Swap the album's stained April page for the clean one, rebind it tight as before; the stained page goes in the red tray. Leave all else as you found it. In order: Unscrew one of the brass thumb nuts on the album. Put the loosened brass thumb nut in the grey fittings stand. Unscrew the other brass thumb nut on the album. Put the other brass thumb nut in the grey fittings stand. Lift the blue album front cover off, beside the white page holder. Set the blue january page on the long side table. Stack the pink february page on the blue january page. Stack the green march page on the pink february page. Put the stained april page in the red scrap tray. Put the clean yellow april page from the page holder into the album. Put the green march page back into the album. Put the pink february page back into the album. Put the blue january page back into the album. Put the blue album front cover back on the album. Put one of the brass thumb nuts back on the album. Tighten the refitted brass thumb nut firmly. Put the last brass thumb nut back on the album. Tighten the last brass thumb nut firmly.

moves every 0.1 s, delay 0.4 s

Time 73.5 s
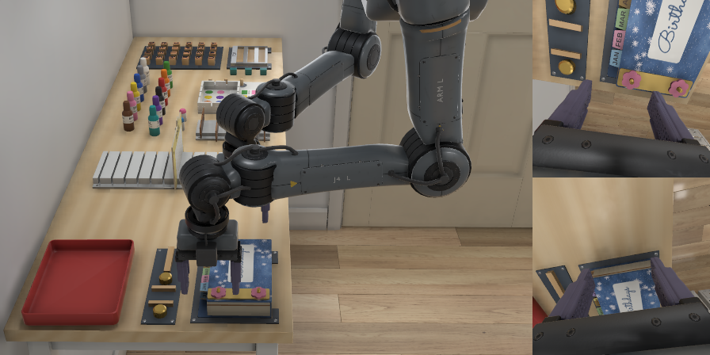C532 R489700528500600497600500498075e547641599 L478700478500600503600500499075e567640489

hold
hold
R500509500 L499508501
R499516499 L499516501
R500517499 L499517501
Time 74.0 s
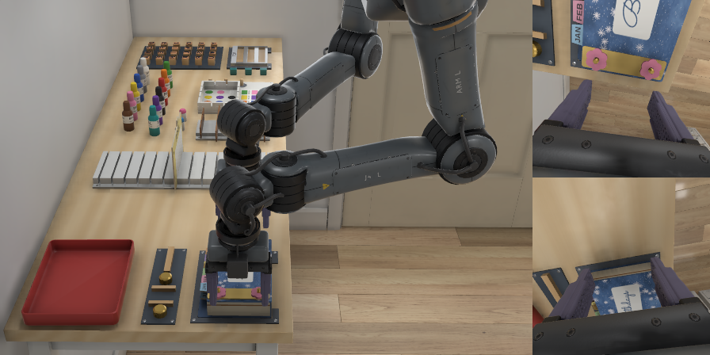C532 R489702528500600497600500498075e547641598 L489702474500600503600500499075e576638493

R500514498 L499514501
R500508497 L500509503501500500500
R500502496 L501503504
R500500496 L500500504
R500500496 L500500504
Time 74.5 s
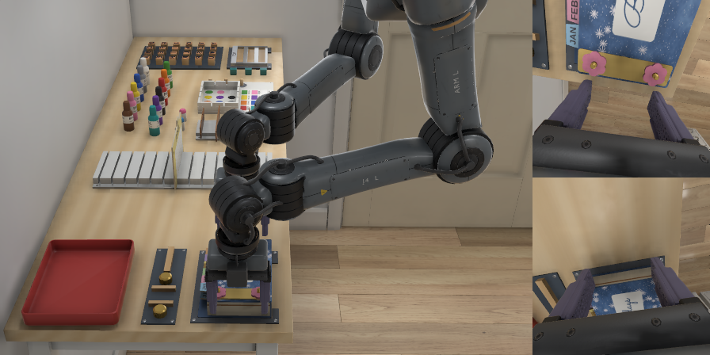C532 R489707528500600497600499498075e548641597 L488707474500600503600500499075e575638494

L500500503
R500499497
R500499497499500501500
hold
hold
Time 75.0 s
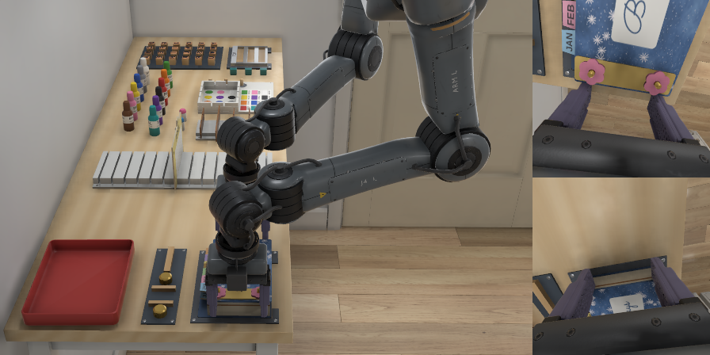C532 R489709526501600497600499499075e547641596 L488709475500600503600500499075e574638495

R500495497 L500495503
R500490497 L500490503
R500485497 L500487503
R500484497 L500485503
R499486497 L500486503
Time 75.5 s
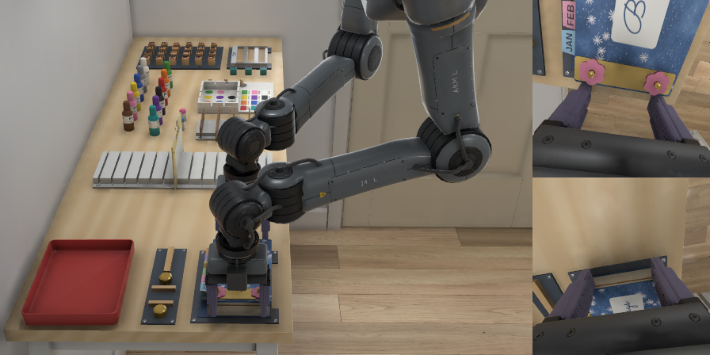C532 R489709526500600497600500499075e547641596 L488709476500600503600500499075e574638495

R499489497 L500490503
R500493497 L500495503
hold
hold
hold
